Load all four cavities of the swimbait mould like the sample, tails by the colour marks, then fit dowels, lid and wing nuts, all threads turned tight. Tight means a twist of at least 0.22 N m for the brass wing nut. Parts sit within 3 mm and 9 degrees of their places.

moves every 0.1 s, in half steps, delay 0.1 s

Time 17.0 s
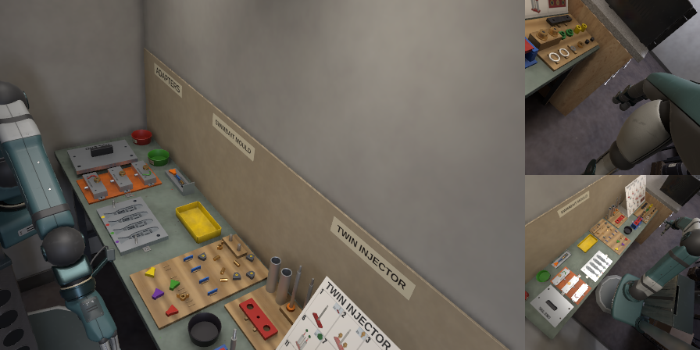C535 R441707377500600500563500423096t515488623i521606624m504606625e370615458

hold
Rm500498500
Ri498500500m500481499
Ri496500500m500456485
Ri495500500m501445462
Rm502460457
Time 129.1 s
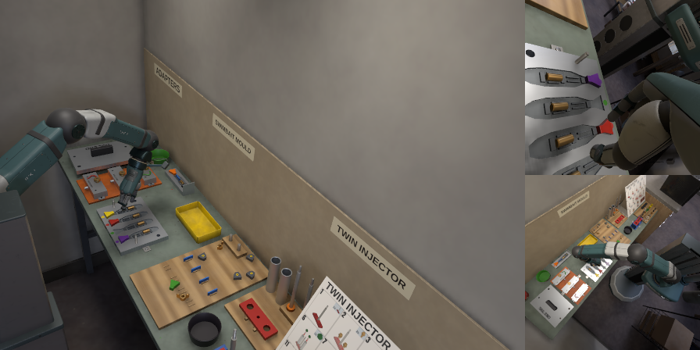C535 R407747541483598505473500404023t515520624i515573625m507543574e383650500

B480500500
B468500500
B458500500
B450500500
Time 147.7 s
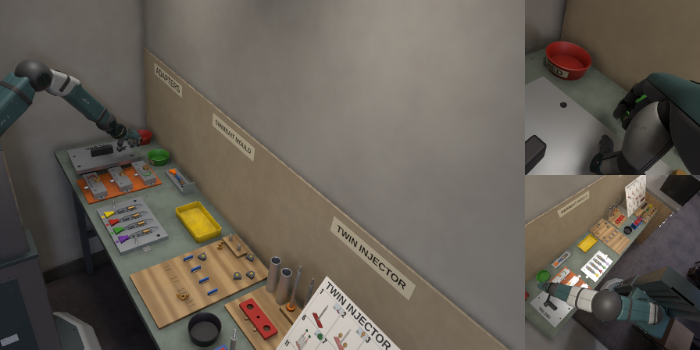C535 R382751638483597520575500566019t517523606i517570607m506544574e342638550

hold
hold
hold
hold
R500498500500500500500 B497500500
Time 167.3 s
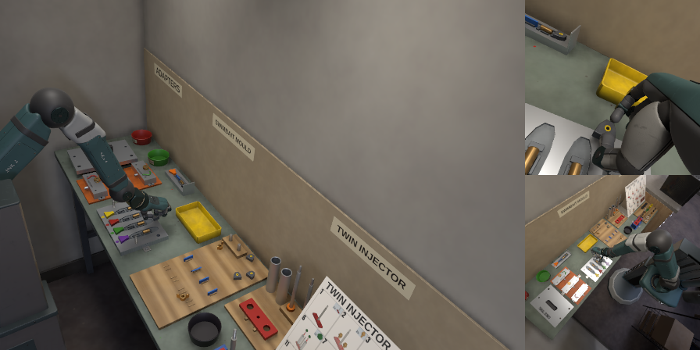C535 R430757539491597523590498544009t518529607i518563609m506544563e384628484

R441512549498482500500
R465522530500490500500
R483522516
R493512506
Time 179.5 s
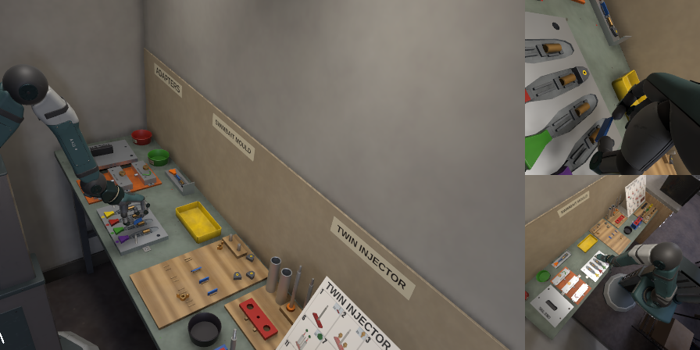C535 R420751527530594483556497583017t518524607i518568608m506545564e365618494

R498492519492482490500
hold
hold
hold
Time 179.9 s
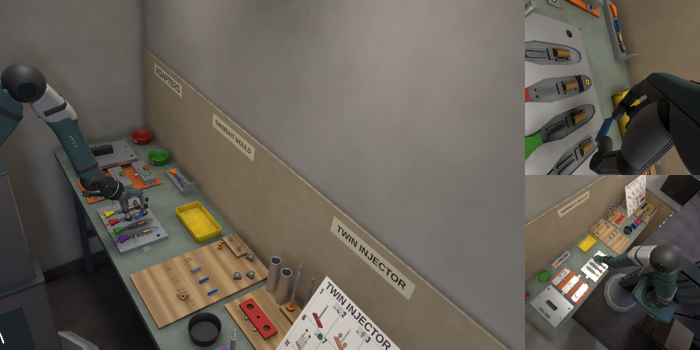C535 R420750529535592482549498587017t518524607i518568608m506545564e364618494

B501500500
R500500500500500500500 B508500500
B522500500
B537500500
B550500500
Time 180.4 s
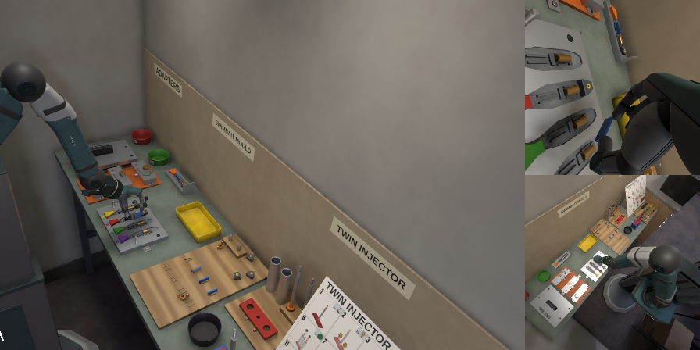C535 R418750532535592482549498587017t518524607i518568608m506545564e362618498

B557500500
B559500500
B555500500
B548500500
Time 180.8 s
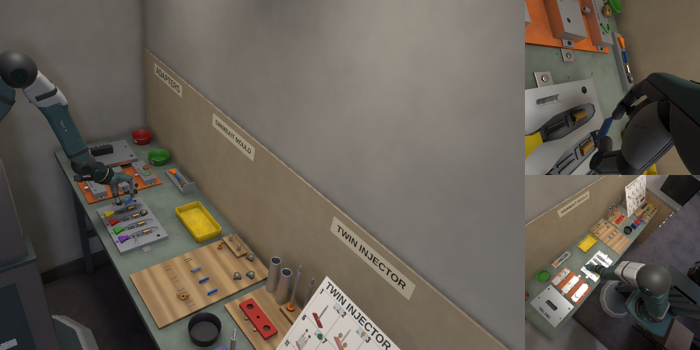C535 R404750551535592482549498587017t518524607i518568608m506545564e349618516

B536500500
B521500500
B507500497
R502498498 B500500487
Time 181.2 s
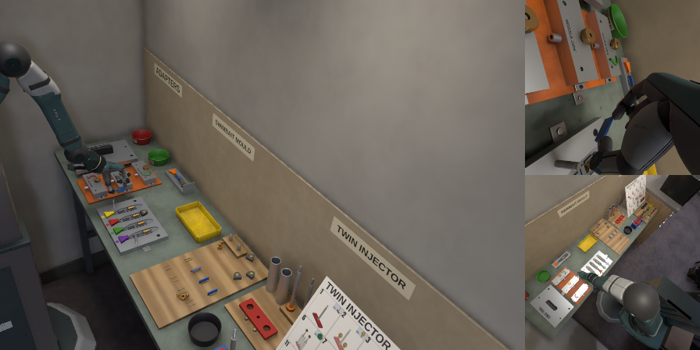C535 R395750565535592482549498587017t518524607i518568608m506545564e339618529

B499500471
R498500502 B499500455
R500500500 B500500442
B500500433
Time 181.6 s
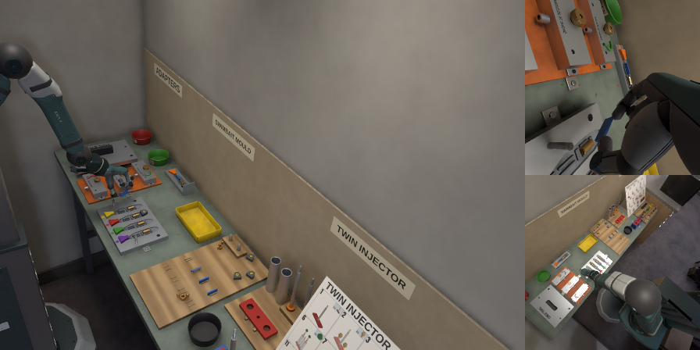C535 R401750557534592480555498583017t518524607i518568608m506545564e342618526

B500500429
R500500500 B500500429
B500500433
B500500441
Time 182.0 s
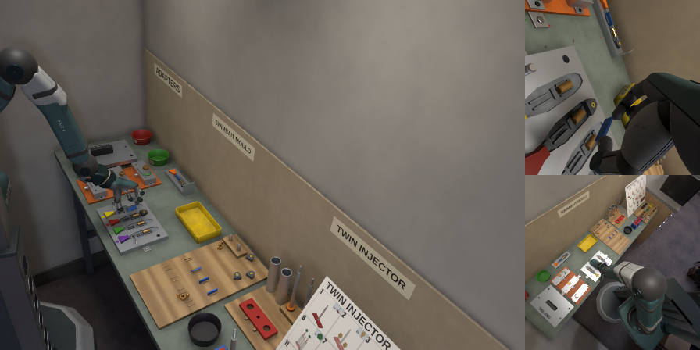C535 R413750536529592473571498570017t518524607i518568608m506545564e349618517

B500500453
R500500500 B500500467
R500500502 B500500484
R498500502
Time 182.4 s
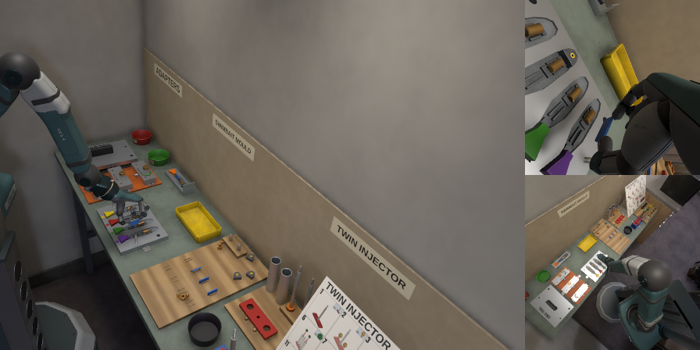C535 R419750520525592469580498559017t518524607i518568608m506545564e353618511

hold
hold
hold
R502516498
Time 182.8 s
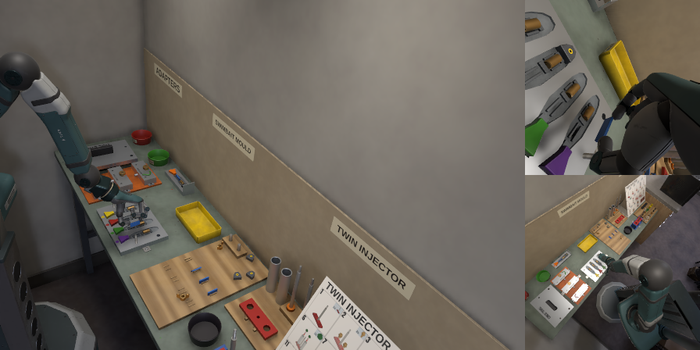C535 R419750519525592469581498559017t518524607i518568608m506545564e353618510

R503532495500502500500
R503538493
R503530495
R499518496
